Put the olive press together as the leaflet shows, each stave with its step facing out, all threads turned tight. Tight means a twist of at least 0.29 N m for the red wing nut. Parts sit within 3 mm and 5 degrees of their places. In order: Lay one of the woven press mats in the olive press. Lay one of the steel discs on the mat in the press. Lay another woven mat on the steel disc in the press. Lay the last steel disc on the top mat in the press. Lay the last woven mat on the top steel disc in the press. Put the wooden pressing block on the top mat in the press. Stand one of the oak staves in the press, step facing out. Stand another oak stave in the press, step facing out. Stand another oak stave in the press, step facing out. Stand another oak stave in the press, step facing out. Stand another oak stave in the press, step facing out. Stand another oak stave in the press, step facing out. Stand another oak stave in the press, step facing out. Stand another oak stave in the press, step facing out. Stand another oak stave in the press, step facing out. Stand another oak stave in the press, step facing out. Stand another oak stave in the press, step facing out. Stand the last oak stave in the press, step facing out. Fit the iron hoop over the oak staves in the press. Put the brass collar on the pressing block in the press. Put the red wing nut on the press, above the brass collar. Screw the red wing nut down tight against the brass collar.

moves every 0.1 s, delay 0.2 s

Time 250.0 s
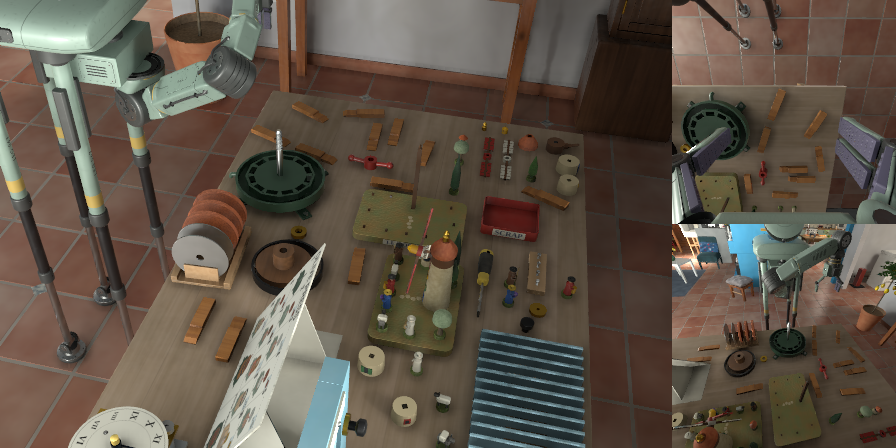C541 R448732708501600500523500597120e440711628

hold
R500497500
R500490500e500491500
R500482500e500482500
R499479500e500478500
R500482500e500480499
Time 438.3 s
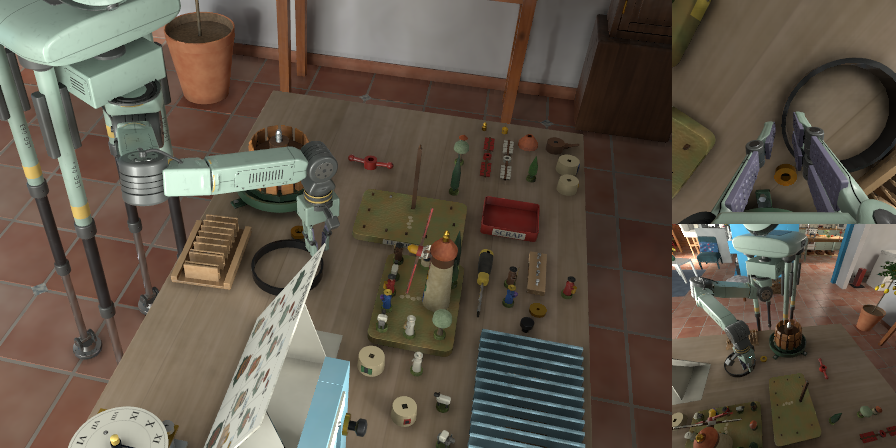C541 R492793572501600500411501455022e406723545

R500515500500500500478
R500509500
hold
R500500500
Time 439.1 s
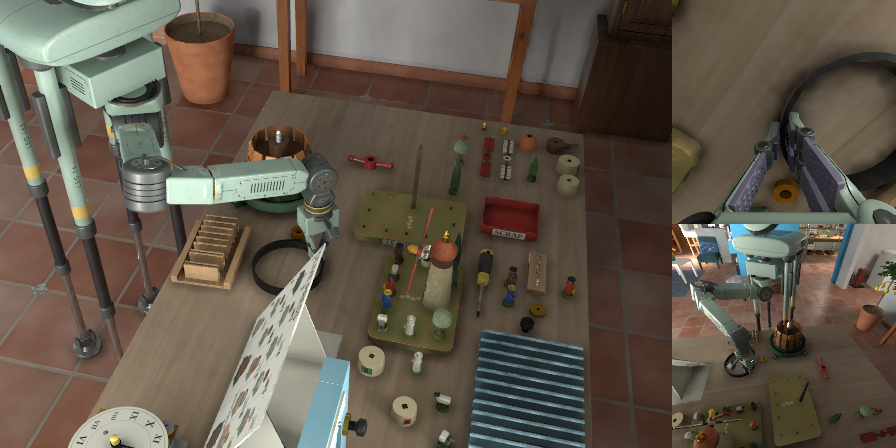C541 R492801572501600500411501455008e406726544

R500498500
R500487500
R501473501
R500458507499502500500
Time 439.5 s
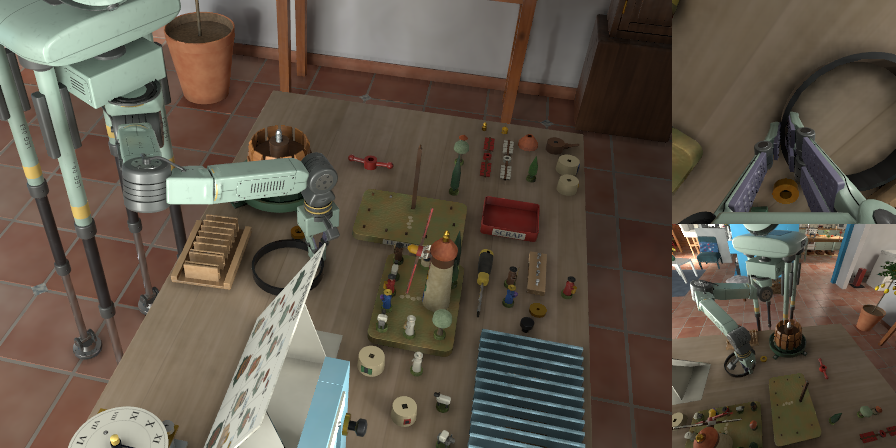C541 R492800572501600500411501455007e406725544

R500446514498504501500e502483506
R499443523498507501500e506487506
R499446530499509500500e511493506
R497450535499509501500e513489508
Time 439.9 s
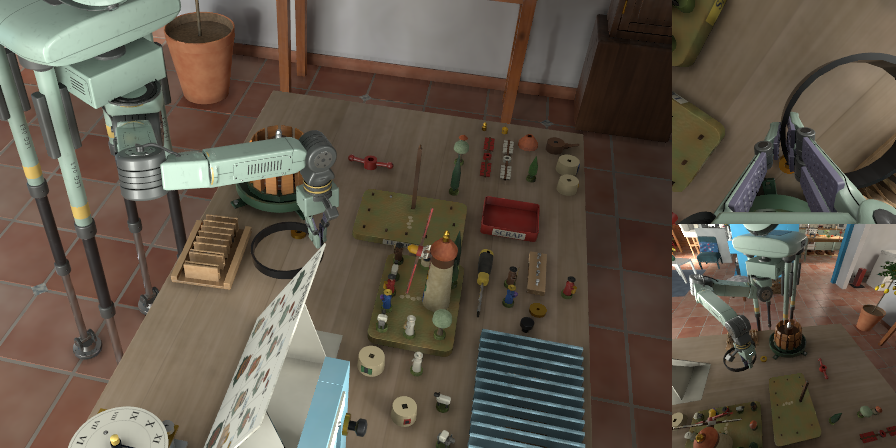C541 R492785575502600499409502458007e405720545

R494453540500509502500e514479513
R493459546501509503500e520484513
R492465552500509503500e524487515
R494469554498511502500e528484520
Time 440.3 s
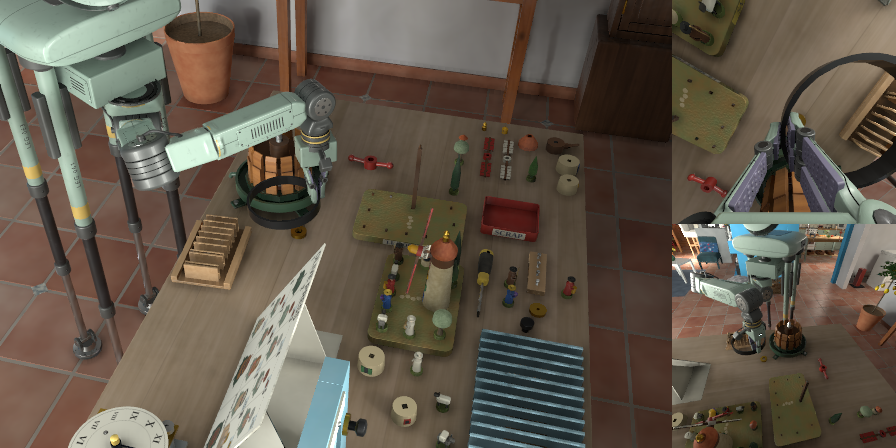C541 R490763590502600498404502471007e409714549

R496471554496513501500e531484523
R498473557496514500500e536484528
R500480557497513500500e537489529
R500495552501510502500e532496524
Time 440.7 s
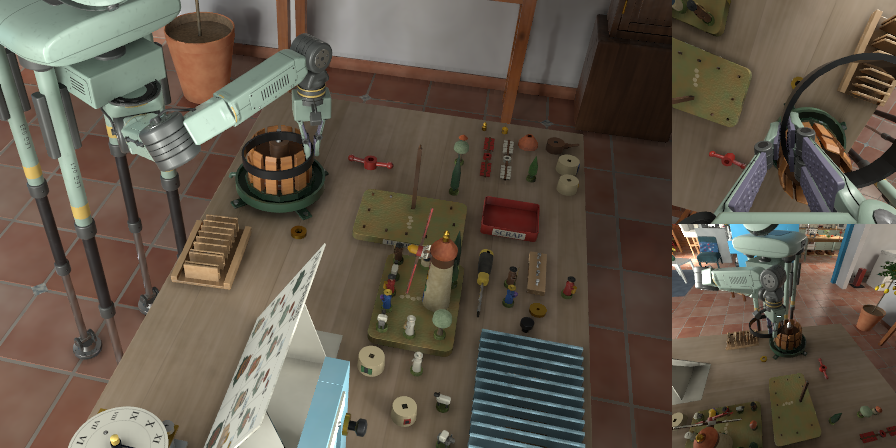C541 R487749613501600496401500488007e420708557

R500511544505507504500e525504515
R500522529506503503500e516510505
R500527513504501502500
R499528503
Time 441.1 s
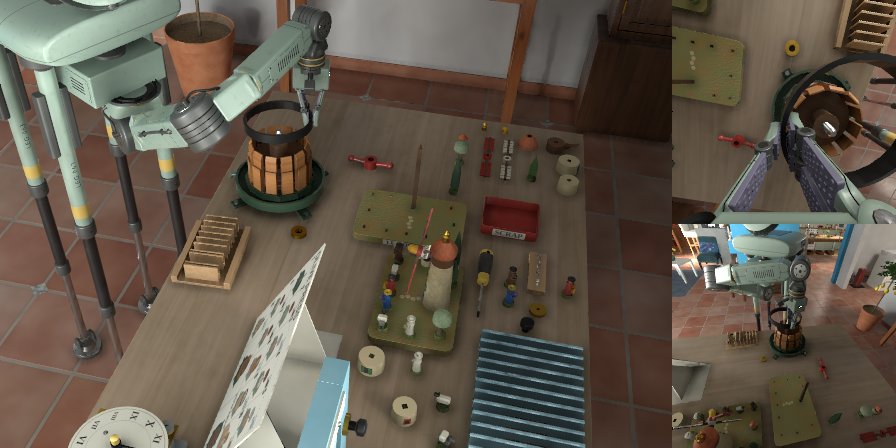C541 R486748637499600497400499506007e434706568

R499523500
R499513500
hold
hold
